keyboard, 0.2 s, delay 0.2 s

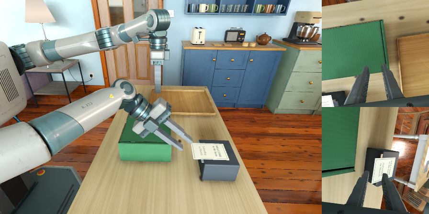R 80 388 440, 75 67 -3, 66 -75 -3, 32. L -9 299 682, 0 100 0, 3 0 100, 30. Base. Camera 497, 0 50 87, 100 -1 0

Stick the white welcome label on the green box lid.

R> d13 f6 w1
